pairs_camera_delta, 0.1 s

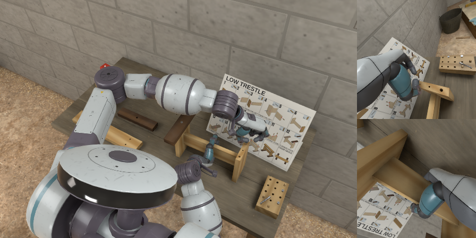R 162 96 1374, 43 -80 42, 12 51 85, 24, tips 22 29 150, 30 81 151, 6 66 151. L 293 90 1255, 5 64 77, -99 15 -7, 6, tips 24 -39 131, 27 -78 135, 9 -55 93. Base. Camera 1222, -4 -64 -77

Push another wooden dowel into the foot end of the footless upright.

R: position x=+0 y=+0 z=+0 rotation rx=-0.5 ry=+0.2 rz=+0.0 grip=-15 thumb thumb_x=+4 thumb_y=+44 thumb_z=-15 index index_x=+0 index_y=-14 index_z=-3 middle middle_x=+0 middle_y=-8 middle_z=-3 | L: position x=+2 y=+10 z=+13 rotation rx=+0.1 ry=+0.0 rz=+0.0 grip=+1 thumb thumb_x=+1 thumb_y=+0 thumb_z=+2 index index_x=+0 index_y=+0 index_z=+0 middle middle_x=+0 middle_y=+0 middle_z=+0
